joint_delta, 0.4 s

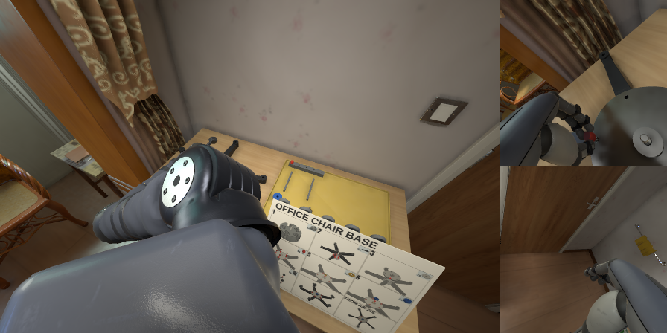R joints -3 124 18 122 101 -55 45, 462 -313 497, 0 0 -100, 100 0 0, 96, tips 15 -12 123, 21 106 124, 4 106 125, -13 107 122, -28 104 102. L joints -50 21 57 101 13 -80 91, 1 679 85, 3 3 -100, 64 -77 0, 6, tips 14 -35 124, 24 -57 125, 6 -54 125, -10 -43 56, -22 -42 51. Torso joints 826. Base. Head 72 48. Camera 75 73 736, 21 64 -74, 95 -32 0

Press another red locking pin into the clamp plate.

R498503503500502500502500 L500501501500504496497494t502485495i498509497m500507497r500500500l501501500 B500500500
